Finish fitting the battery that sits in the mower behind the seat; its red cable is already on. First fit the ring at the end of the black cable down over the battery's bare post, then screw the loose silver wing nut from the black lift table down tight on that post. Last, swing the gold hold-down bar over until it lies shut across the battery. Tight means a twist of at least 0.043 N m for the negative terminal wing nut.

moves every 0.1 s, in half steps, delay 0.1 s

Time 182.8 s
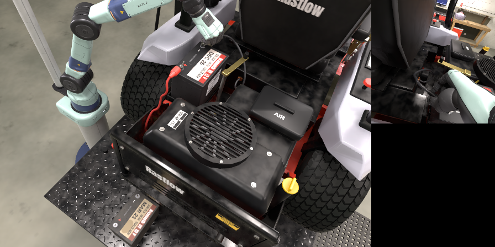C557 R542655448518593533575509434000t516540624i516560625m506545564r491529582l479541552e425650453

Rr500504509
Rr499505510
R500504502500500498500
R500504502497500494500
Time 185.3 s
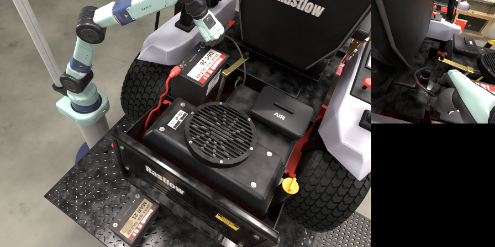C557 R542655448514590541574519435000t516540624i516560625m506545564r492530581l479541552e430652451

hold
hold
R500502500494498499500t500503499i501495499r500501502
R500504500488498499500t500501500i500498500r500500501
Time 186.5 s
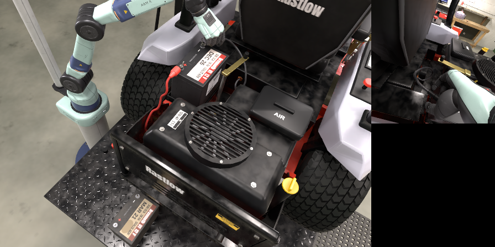C557 R542656448514595529574509434019t515525625i515574625m506544569r490538569l479539557e428651454

R495446491498490500500m500500502r500501499l500500502
R486440483494480499500m500500502r500501499
R478454474492470501500m500500502
R471472469490462501500r500501499
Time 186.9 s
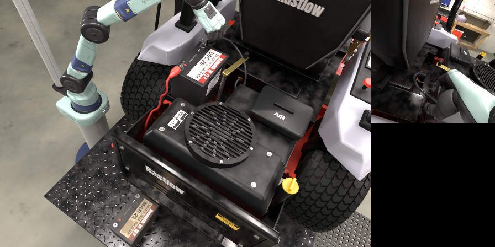C557 R541647447512595528579507439017t515524625i515570625m507544572r490539568l479539559e435654453

R469486465490458501500
R465488465490456501500
R467490465488456501500r500501499
R467492465488456501500
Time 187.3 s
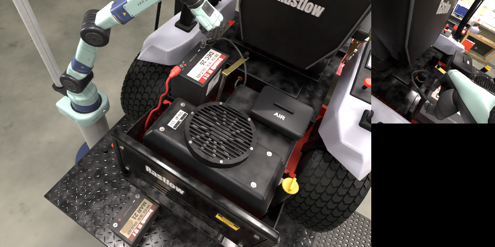C557 R535644441505597524592505461017t515524625i515570625m507544574r490540567l479539559e432654448

R467492467488456501500
R467494469488456501500
R466498475486458501500
R466500481484458499500
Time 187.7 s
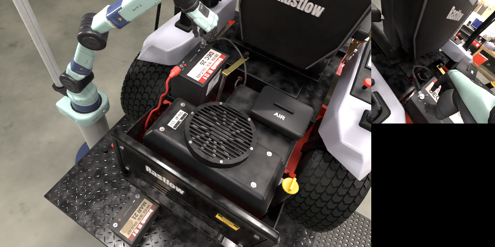C557 R529643435499599516599503486017t515524625i515570625m507544574r490540566l479539559e431654443

R465504487482460496500
R467508491480462494500
R470508493482466494500
R476506496486472497500
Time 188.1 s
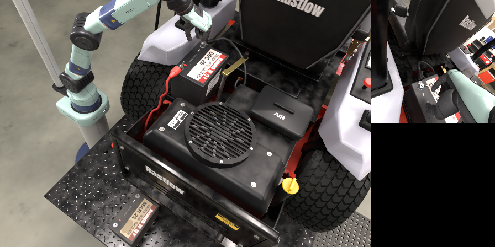C557 R523643432499600505599501510017t515524625i515570625m507544574r490540566l479539559e423651442

R486504497492482497500
hold
R498500500498498500500
R500500500
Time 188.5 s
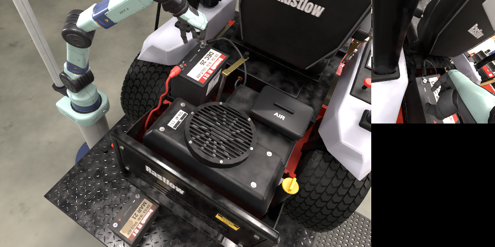C557 R520644431500600500598500521017t515524625i515570625m507544574r490540566l479539559e421650442

hold
hold
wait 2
Rt515507500i500509501m499499504r500500501
Rt540525492i501536497m498509530r499500517l501498505
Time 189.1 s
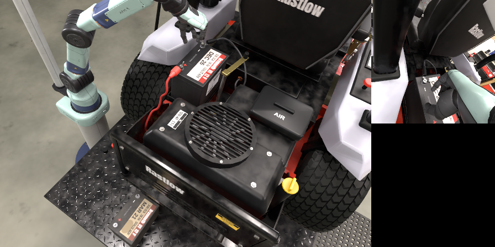C557 R520644431500600500598500521017t515524625i515570625m507544574r490540566l479539559e421650442

Rt550544477i504556486m496551551r496527548l497507529
Rt536558461i507556476m497596532r492578546l488542544
Rt502559455i509537477m500595501r493598516l477575525
Ri508519484m502557481r496577485l483572500
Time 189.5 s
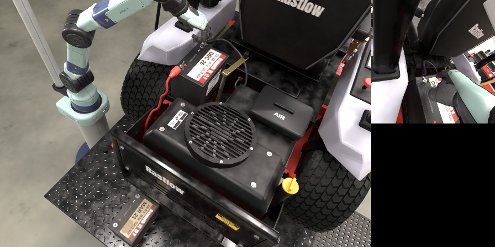C557 R520644431500600500598500521032t571575596i520630609m502613626r484588621l470558600e421650442

Rt490516487i505505496r500526487l493536490
Rt496502500i502497504m500499500r501504497l499511493
Rt497491511i502488511m500451519r501477513l501494504
Rt489485516i502477517m501404498r505425509l508461511
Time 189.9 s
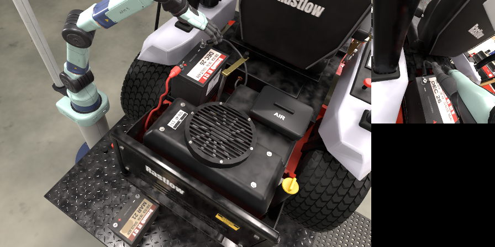C557 R520644431500600500598500521025t558601577i527638603m504644611r483636606l458614593e421650442

Rt480480516i503480513m501405458r507403470l517427490
Rt478484509i502487508m500443442r506429444l517433461
Rt485492503i500492504r503473449l516466452
Rt495498500i499493504l506495471
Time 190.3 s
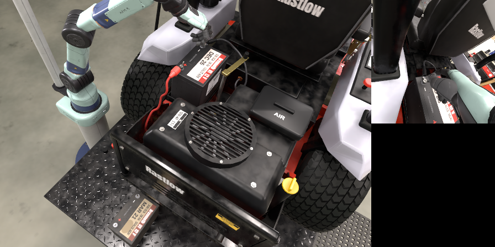C557 R520644431500600500598500521000t536581594i530616618m505540575r490537573l477538574e421650442

Rt500498501m500500493r500500494l499500490
R498502500t500498500i500497501m500501495r500501495l500500497
R483510492l500500498
R465520489t500499500
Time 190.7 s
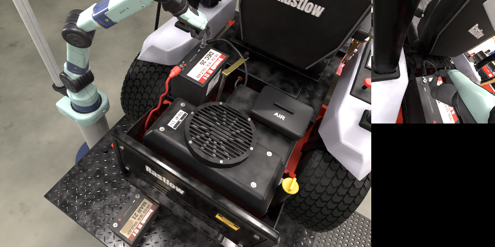C557 R520644431500600500598500521000t533579594i529610621m505540565r490537560l478537555e420650442

R461530492t500499500
R472532501
R486528503
R496520502
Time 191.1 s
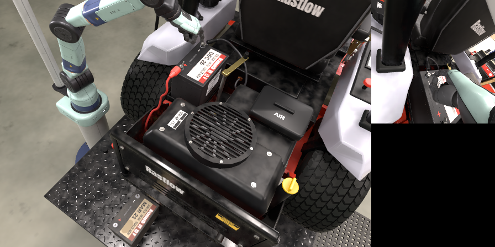C557 R514649430500600500598500520000t533578594i529610621m505540564r490538558l478537555e409646446

R508512497
R518504496
R524502496
R524500504
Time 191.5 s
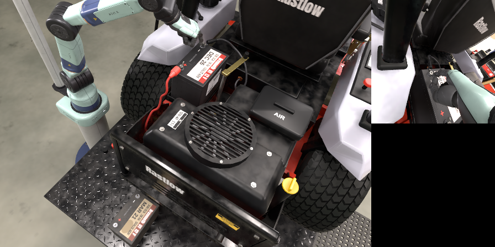C557 R516651430500600500598500520000t533578594i529610621m505540564r490538558l478537555e411647445

R523500512
R518500518
R512500523
R506500525i500503499
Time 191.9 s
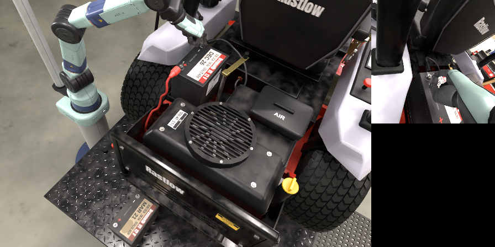C557 R519651432500600500598500520000t533578594i528606622m505540564r490538558l478537555e414648444

R497500528i501504499
R490502525
R482502522i503506498
R476502518i504507498
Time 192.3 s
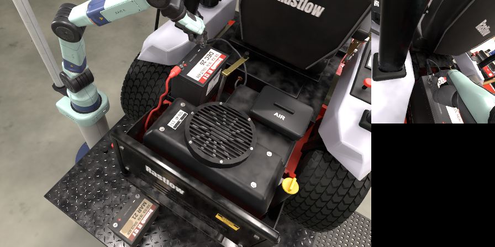C557 R519651435500600499598500519000t533578594i524607622m505540564r490538558l478537555e411646447

R475502510i505506498
R474502502i507504498
R478502494i508502499
R481500488i508499500
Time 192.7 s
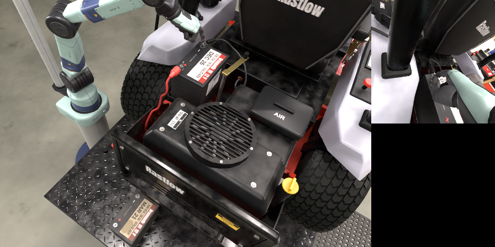C557 R515651435500600500598500519000t533578594i524615619m505540564r490538558l478537555e407645449

R488500481i508498501e495502489
R494498477i508497501
R504500476i506496501
R514500479i502493502
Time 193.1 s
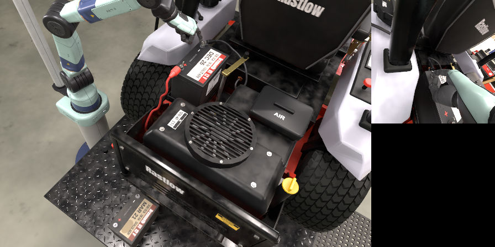C557 R513651432500600500598500520000t533578594i533615619m505540564r490538558l478537555e407646447

R520500484i496495502
R523500490
R514494495i496500501
R504486500i498500500
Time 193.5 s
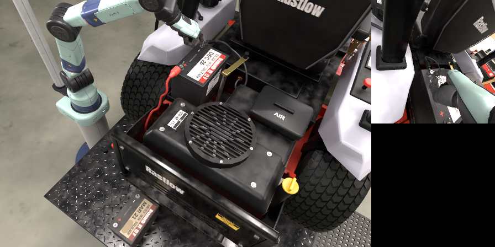C557 R516651430500600500598500521000t533578594i530610621m505540564r490538558l478537555e411647444

R494472503
R493464511
R507462517
R522468520
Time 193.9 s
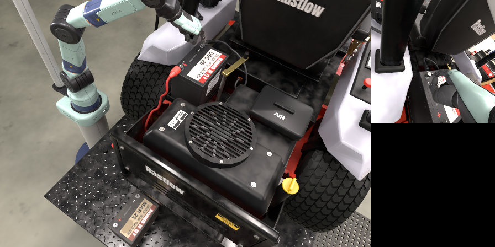C557 R516646431500600500598500520000t533578594i529610621m505540564r490538558l478537555e414648443

R540482528
R549496533
R547506532
R540508528
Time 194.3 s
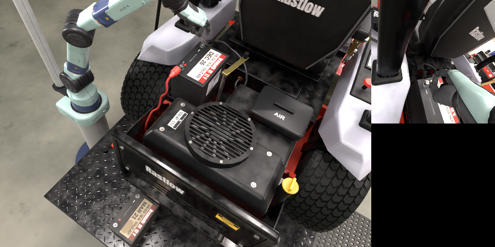C557 R523643435500600500598500521000t533578594i529610621m505540564r490538558l478537555e425651443

R524506518
hold
hold
hold
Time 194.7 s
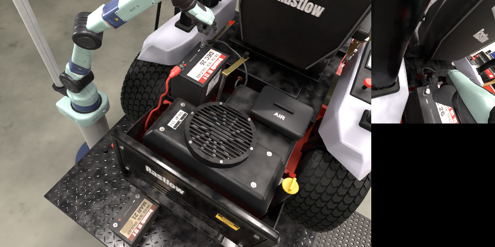C557 R527644438500600500598501520000t533578594i529610621m505540564r490538558l478537555e428653443

hold
Rt499499503
Rt499485515i496499501m500501501r500500501
Rt494456530i491498502m501501505r500500502l500500501
Rt489429528i491497502m501502507r500501505l501500501
Rt487431515i492496502m501501506l501501504
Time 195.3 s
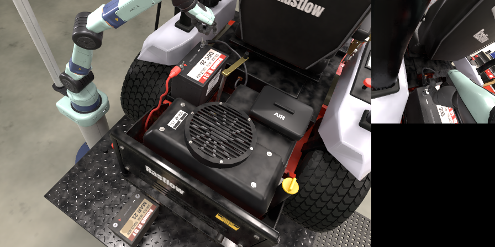C557 R527644438500600500598500521007t530552617i523609622m506541567r490538560l478537555e428653443

Rt487450501i494497501m500502505r500502504
Rt492474496m500502504r500502503
hold
Rl500501501
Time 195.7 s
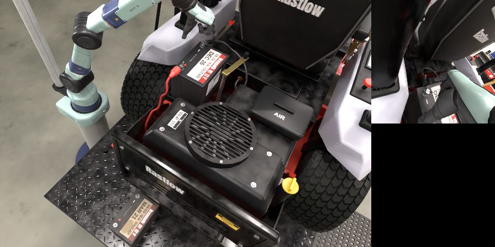C557 R527644438500600500598500521069t516490624i515606624m506543574r491540565l479538559e428653443

R502500500500498500500t499512501i500489502
R504500500500496498500t500511501
R506502501500492498500t500512500i500487500
R506502501502490498500t500508496i500489493
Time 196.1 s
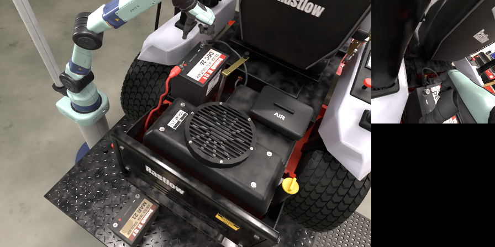C557 R527644438500600500598500522055t515499625i515595626m506544574r491540566l478539559e428653443

R508504501502488498500t500511489i500489488
R508504501500490498500t501513483i501489483
R508504503500490498500i501490488
R508502503500490498500t501512492i501490494
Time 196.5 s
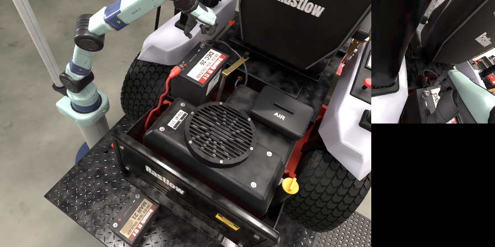C557 R528645438501600500596499528032t516514612i516579611m506544574r491540566l478539559e430654442

R508502503502488498500t500510497i501490499
R508502503502488498500t501511499i501495500
R508504501500488498500i501495500
R508504501500490498500t500500499i501496498m500500499
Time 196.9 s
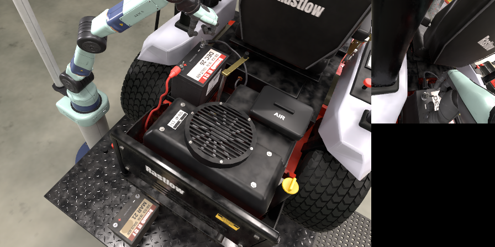C557 R530645439503600501594497535016t517526606i517569608m506544574r491540566l478539559e432655441

R508504501500490498500t500496500i500497500m500500499
R506502503502490498500t500499500m499500500
R508502503500490498500t500501500i500498500m500500501
R508502501500490498500t501511497i502490496m500500498r500500498l501500498
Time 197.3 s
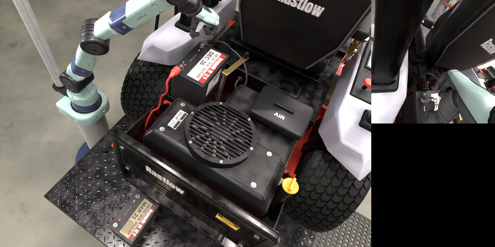C557 R531646439504600502591496541015t517525606i517566608m506543574r491540566l478539559e435657440

R508504501500488498500t500502499i500498499m501500500r499500500l501500500
R506504501502488498500t500500501i499503501m500500501
R506504503l500500501
R504506500500496502500r500500501
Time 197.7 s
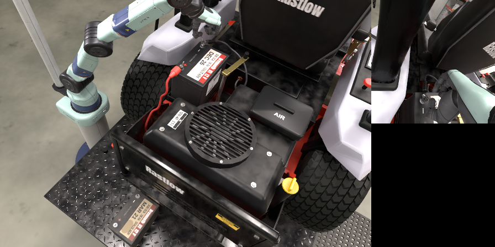C557 R532646440505600502588495547010t517529606i518564607m506543574r490540565l479539559e437659439

R502506500
R500510500498498504500
R500512500495500506500
R500514500495500506500
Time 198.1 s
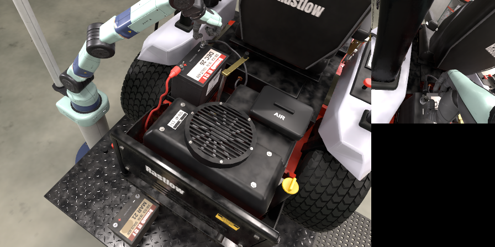C557 R533648440503600502588496548012t517528607i517566607m506543575r490540566l479539559e439659439

R502516502497500506500
R500518500
R500518500
R500518500
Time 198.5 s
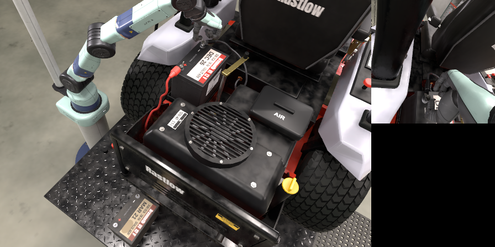C557 R533651440500600500588500548012t517528607i517566607m506543575r490540566l479539559e437659439

R500518502
R500516500
R500514500
R500510500
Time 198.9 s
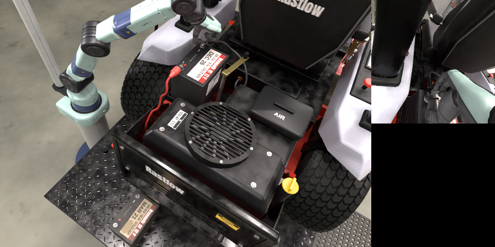C557 R533653440500600500588500548012t517528607i517566607m506543575r490540566l479539559e433657438

R500508498
R500504500
hold
hold
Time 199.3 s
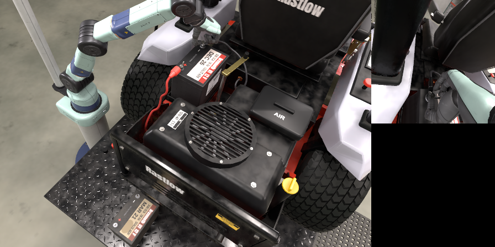C557 R533655440500600500588500548012t517528607i517566607m506543575r490540566l479539559e432656438

hold
Rt500505500i500495501
hold
Ri501495500
Ri501494499
Rt500501500i501494500
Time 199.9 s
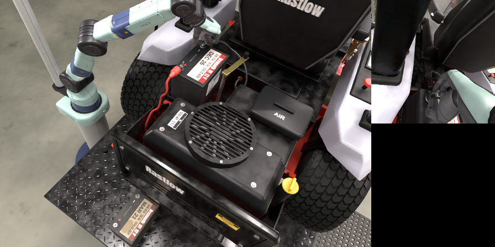C557 R533655440500600500588500548005t517532607i518561608m506543575r490540566l479539559e432656438

Rt500497500i500495500
Ri500495500
Rt500502498i500498498m500500499
Rt501505498i501497497m500500497r500500498l500500498
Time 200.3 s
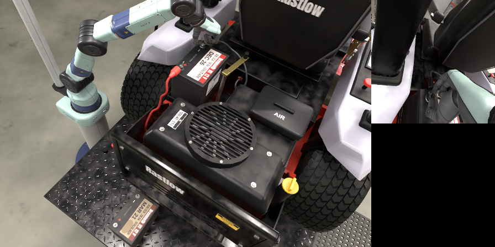C557 R533655440500600500588500548004t517530607i518556609m506543574r490540566l479539559e432656438

Rt501507497i501495496r500500497l501500497
Rm500500497
Rt500506498i501493497m500500497r500500497l501501497
Rm500500497r500500497
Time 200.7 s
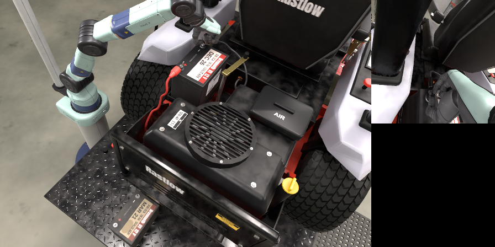C557 R533655440500600500588500548001t518533606i519556608m506543571r490540563l479539557e432656438

Rm500500497l500500498
Rm500500497r500500497l500500498
hold
Rm500500497r500501497l500501498
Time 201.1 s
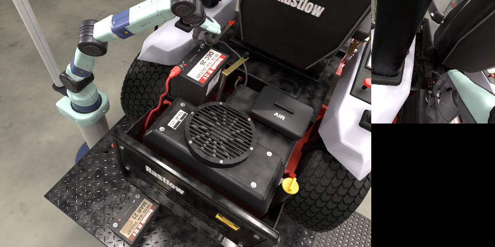C557 R533655440500600500588500548001t518533607i518556608m506544567r490540560l479540554e432656438

hold
Rm500500497r500501498l500501498
hold
hold
